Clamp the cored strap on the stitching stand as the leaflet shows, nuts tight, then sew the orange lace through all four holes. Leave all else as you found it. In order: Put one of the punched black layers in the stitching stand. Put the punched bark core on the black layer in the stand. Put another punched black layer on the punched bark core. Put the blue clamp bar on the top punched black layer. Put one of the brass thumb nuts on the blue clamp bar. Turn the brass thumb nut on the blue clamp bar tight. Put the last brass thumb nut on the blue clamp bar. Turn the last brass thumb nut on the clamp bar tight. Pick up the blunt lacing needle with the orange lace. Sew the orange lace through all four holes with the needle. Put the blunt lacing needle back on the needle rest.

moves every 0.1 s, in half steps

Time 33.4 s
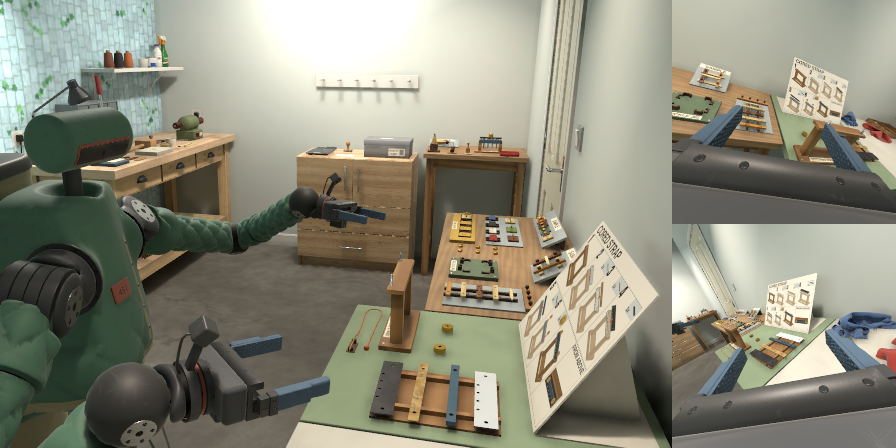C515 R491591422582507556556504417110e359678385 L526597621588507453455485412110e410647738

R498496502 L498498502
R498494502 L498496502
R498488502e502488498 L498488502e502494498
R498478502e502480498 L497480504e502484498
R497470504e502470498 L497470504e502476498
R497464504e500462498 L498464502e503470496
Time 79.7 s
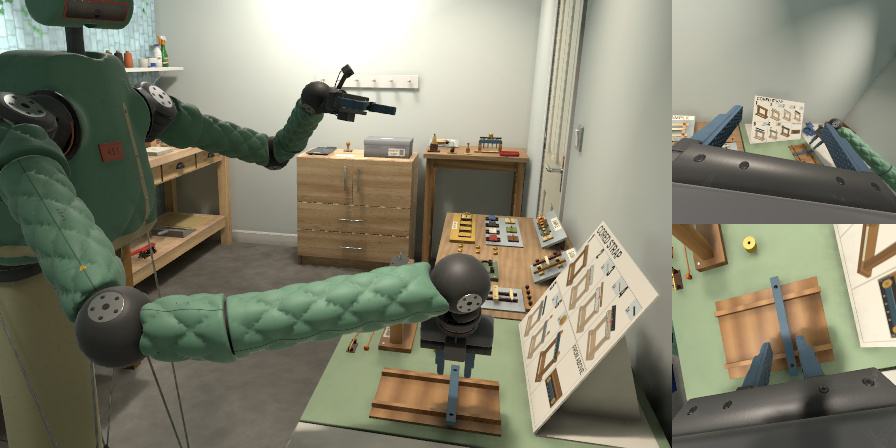C515 R552626476509590542597500478034e420589445 L527526618574507433435485426110e442576760

hold
hold
hold
hold
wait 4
R501508508
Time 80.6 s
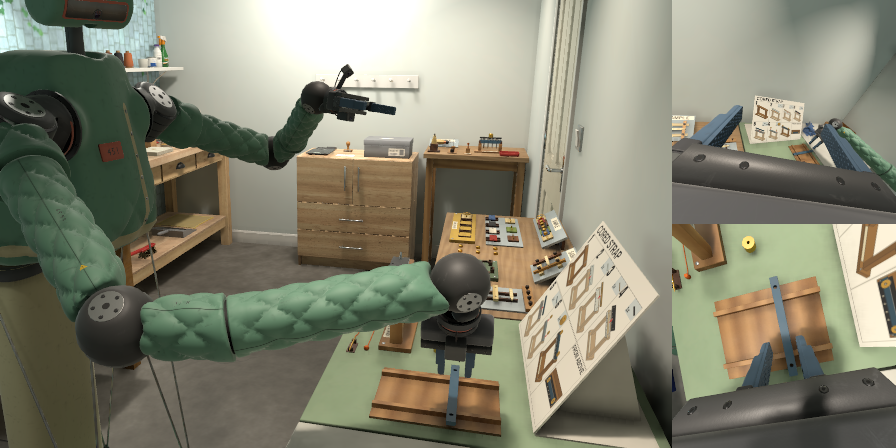C515 R552626476510591541597500478034e420589445 L527526619574507433435485426110e442576760

R503522519
R505540531
R506548537
R503548531
R502536514
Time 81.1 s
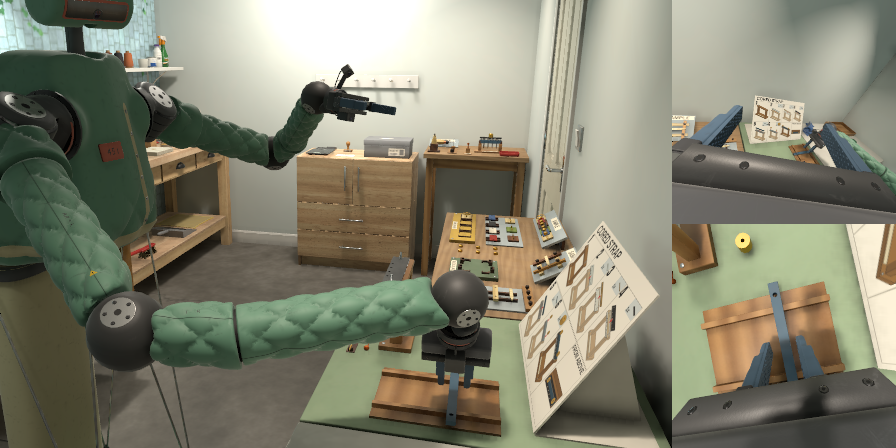C515 R554635484509591541598500478034e422594450 L527526619574507433435485426110e442576760

R499524504
R498514500
R496506499
hold
hold
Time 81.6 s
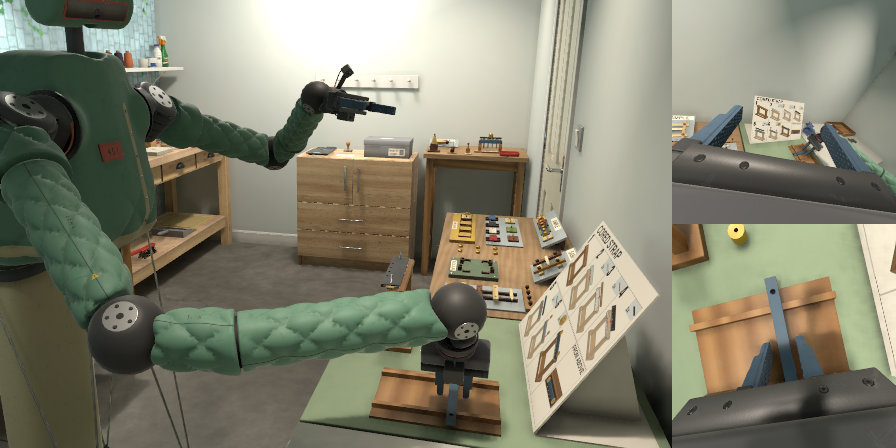C515 R554641485510591541597500478034e422595451 L527526619574507433435485426110e442576760

hold
R498496498502500500466
hold
hold
hold
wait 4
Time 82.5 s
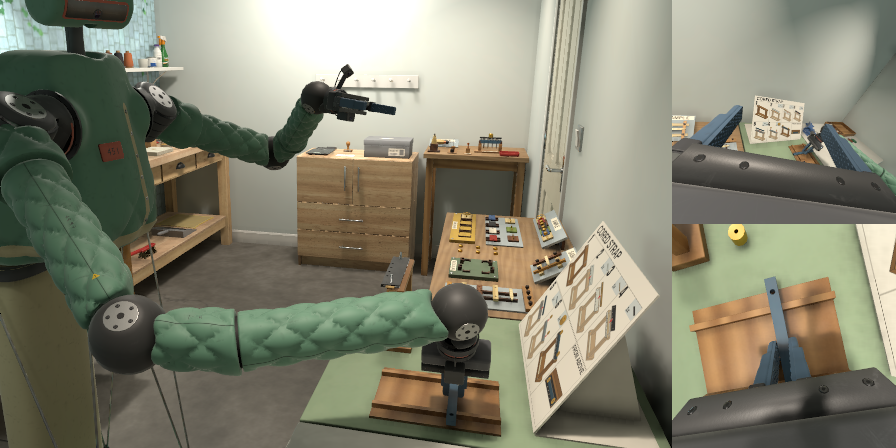C515 R554641485509590542597500478015e422595451 L527526619574507433435485426110e442576760

R498486500
R496472501
R491452507
R485438518e510490502
R476426537e502492498
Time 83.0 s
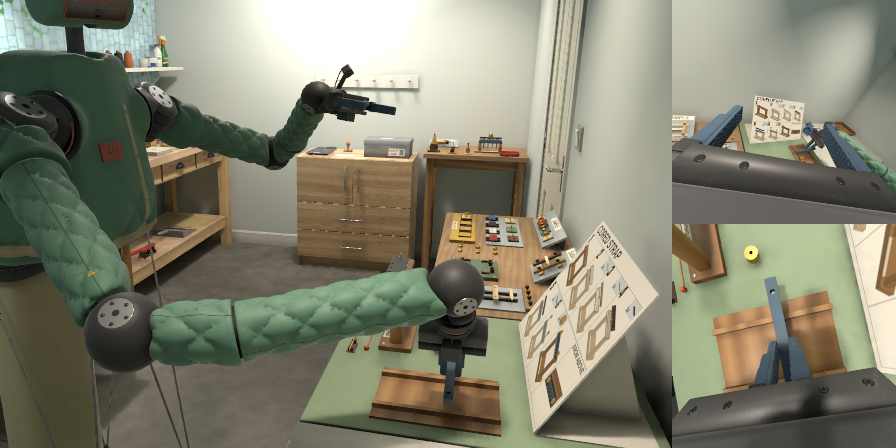C515 R552630488510590542597500477015e421593449 L527526619574507433435485426110e442576760

R465426553500500500500e500496498
R459422562
R458424568
R456424568
R456426568
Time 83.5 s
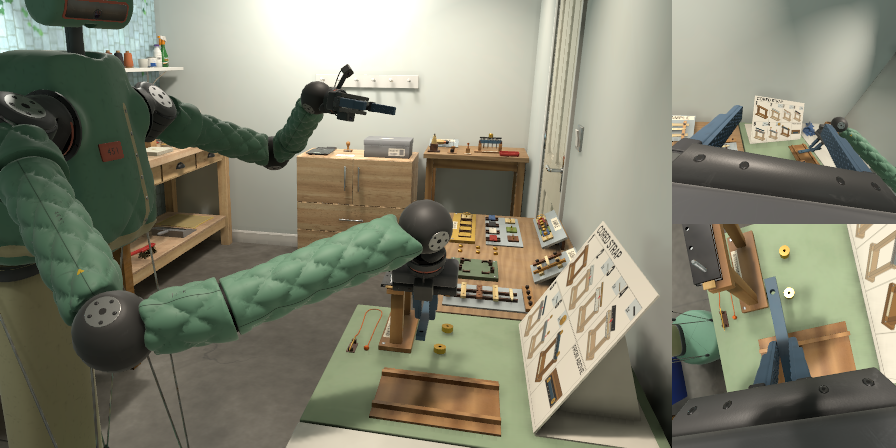C515 R542610505510591541597500477015e419591445 L527526619574507433435485426110e442576760

R458426570
R461434575
R470450584
R481468592e536510538
R489484602e542516550
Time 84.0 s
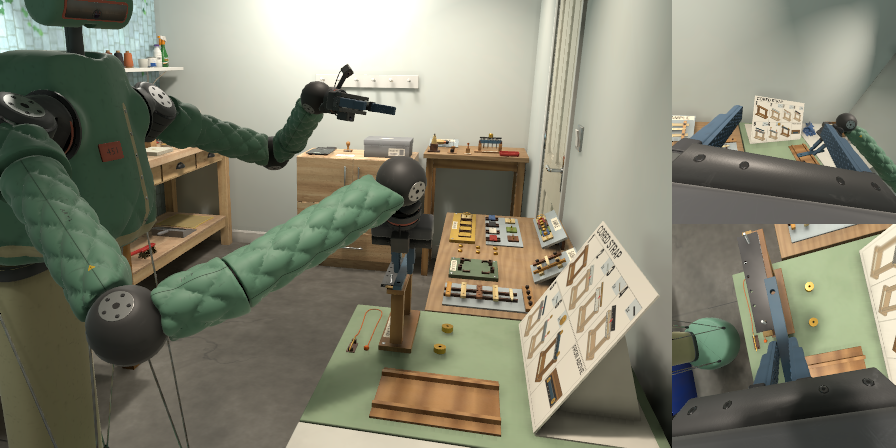C515 R534597528510590542597500477015e423590448 L527526619574507433435485426110e442576760

R494496609e544516554
R495500603e542514554
R494502596e539516555
R496508574
R499514553
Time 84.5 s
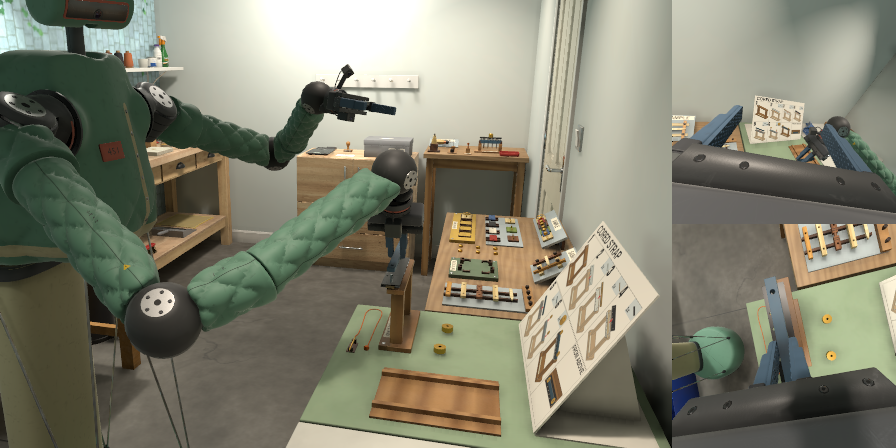C515 R534599553510591541597500477015e432594460 L527526619574507433435484426110e442576760

R499514528
R498510512
R498504502
hold
hold
hold
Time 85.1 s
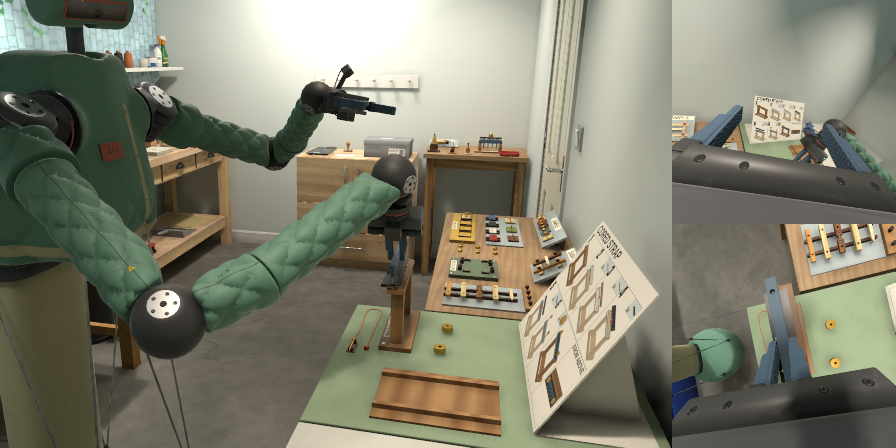C515 R534602556510590542597500478015e433595463 L527526619574507433435485426110e442576760

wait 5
R496496497
hold
hold
hold
R498500498
R498502498502500498500
R498506498
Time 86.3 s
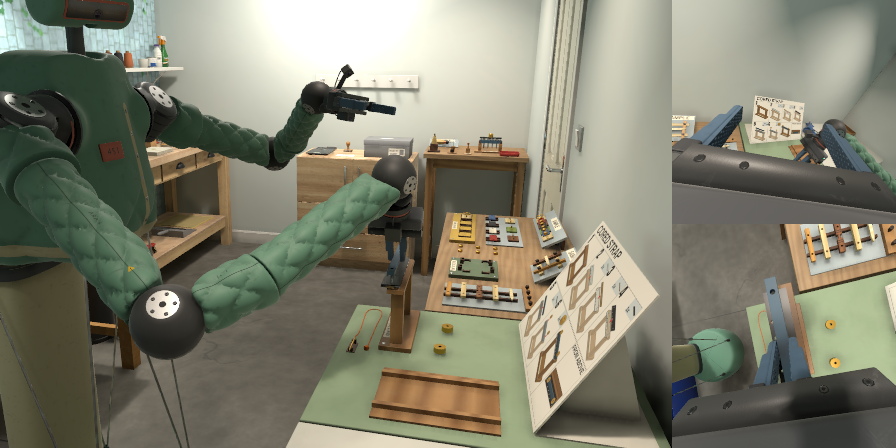C515 R534602556510590542597500478015e432596463 L527526619574507433435485426110e442576760

R496508497
R496508499
R496506499
R498504500
R498500498
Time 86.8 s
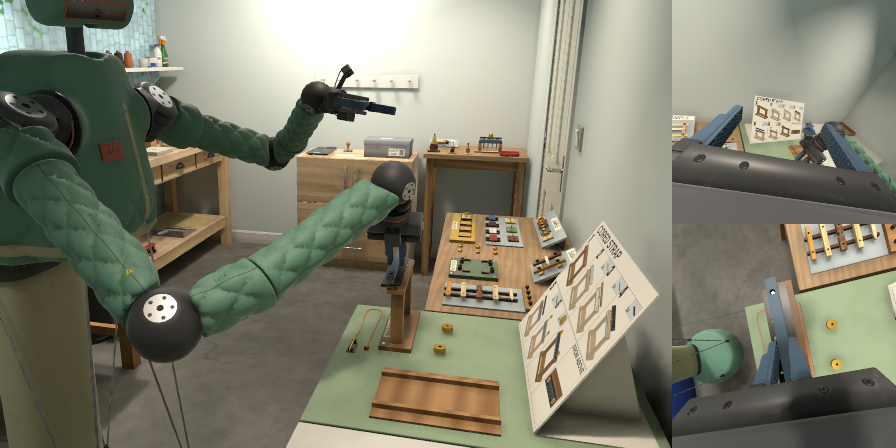C515 R534605556510590543597500478015e432597463 L527526619574507433435485426110e442576760

hold
hold
R496502499
R496506499
R498508498
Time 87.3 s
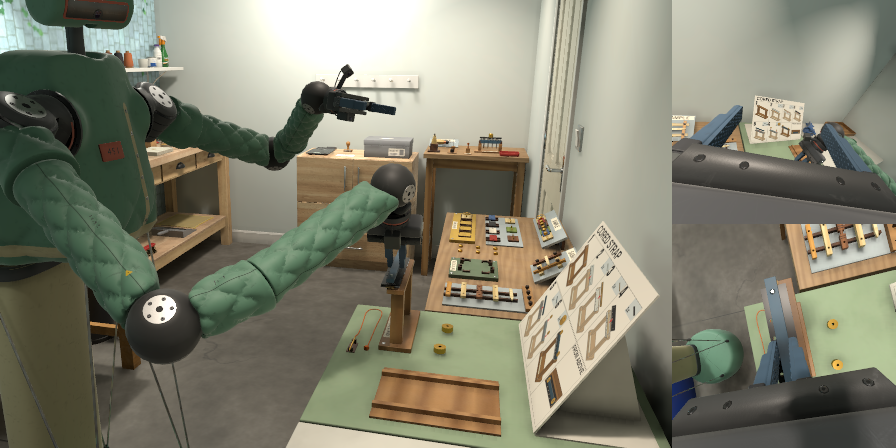C515 R534606556510590543597500478015e431598463 L527526619574507433435485426110e442576760

R498508498
hold
hold
hold
hold
R498498498500500500515
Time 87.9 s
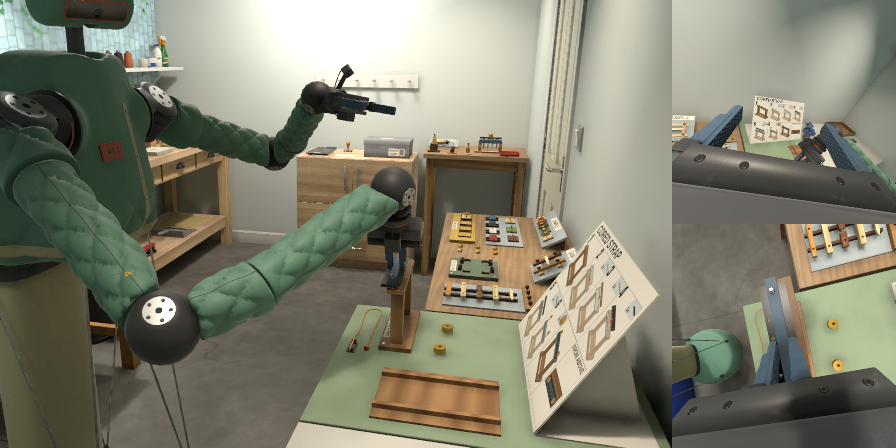C515 R534607556510590543597500478015e431598463 L527526619574507433435485426110e442576760

hold
hold
R496496499
hold
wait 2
Re510488502
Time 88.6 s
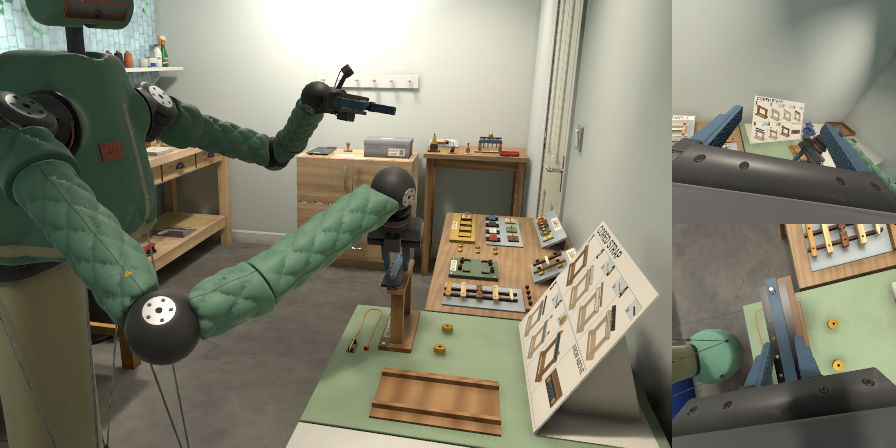C515 R534607556510590542597500478030e431598463 L527526619574507433435485426110e442576760

Re511464484
Re513444472
Re515436470
Re515434472
Re516436478
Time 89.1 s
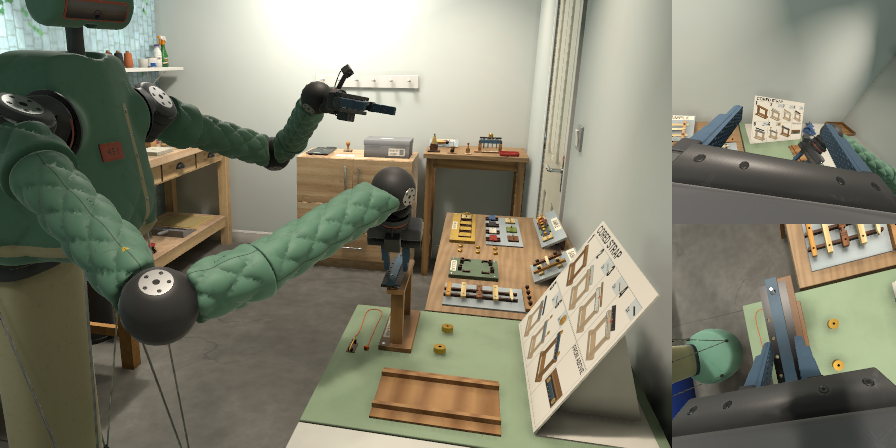C515 R534608556510590542597500477030e433584454 L527526619574507433435485426110e442576760

Re515436482
Re515434484
Re514434486
Re516436490
Re517436495
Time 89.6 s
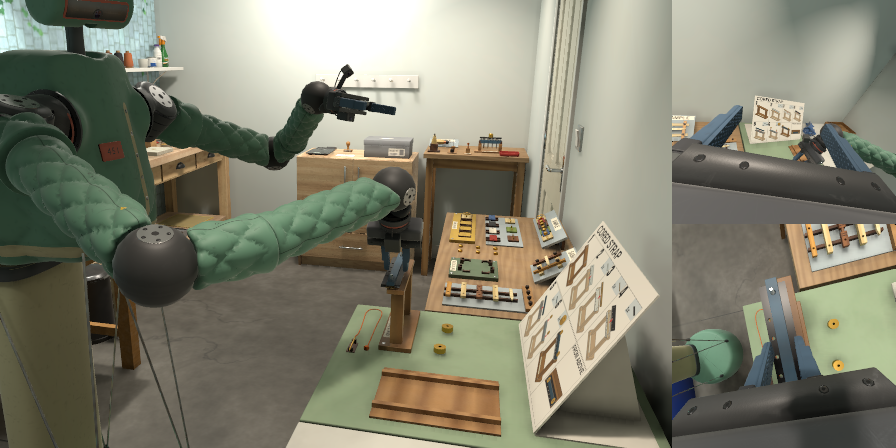C515 R534608556510590542597500478030e435565447 L527526619574507433435485426110e442576760

Re518436499
Re518436501
Re516440503
Re517440507
Re517438509
